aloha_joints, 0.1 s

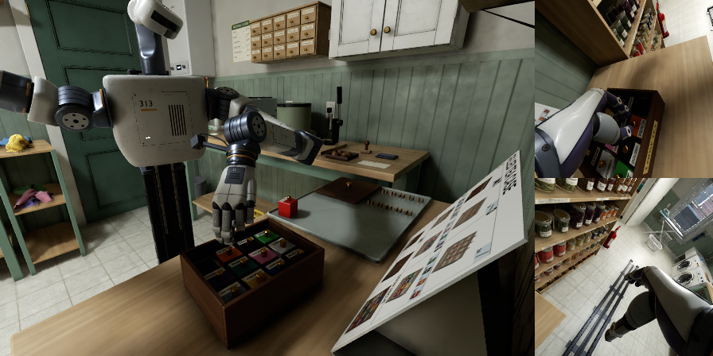R joints 146 65 -117 115 -97 114 -79, 444 -392 355, 0 0 -100, 42 -91 0, 96, tips 15 -12 123, 21 106 124, 4 106 125, -13 107 122, -28 104 102. L joints 62 30 -62 106 53 -74 29, 554 24 109, 0 -3 -100, -79 61 -2, 12, tips 15 -33 124, 24 -60 126, 6 -59 125, -10 -42 61, -22 -41 55. Torso joints 661. Base. Camera 970 -127 376, -82 48 -32, 51 86 -1
[1.090, 0.522, -1.086, 1.847, 0.920, -1.294, 0.511, 0.12, 0.015, -0.033, 0.124, 0.024, -0.060, 0.126, 0.006, -0.059, 0.125, -0.010, -0.042, 0.061, -0.022, -0.041, 0.055, 2.547, 1.127, -2.047, 2.011, -1.686, 1.992, -1.370, 1.00, 0.015, -0.012, 0.123, 0.021, 0.106, 0.124, 0.004, 0.106, 0.125, -0.013, 0.107, 0.122, -0.028, 0.104, 0.102, 0.661, 0.000, 0.000, 0.000]

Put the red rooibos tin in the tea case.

[1.123, 0.517, -1.066, 1.851, 0.952, -1.331, 0.512, 0.13, 0.015, -0.033, 0.124, 0.024, -0.060, 0.126, 0.006, -0.061, 0.125, -0.010, -0.042, 0.063, -0.022, -0.041, 0.057, 2.546, 1.126, -2.047, 2.011, -1.686, 1.992, -1.370, 1.00, 0.015, -0.012, 0.123, 0.021, 0.106, 0.124, 0.004, 0.106, 0.125, -0.013, 0.107, 0.122, -0.028, 0.104, 0.102, 0.661, 0.000, 0.000, 0.000]
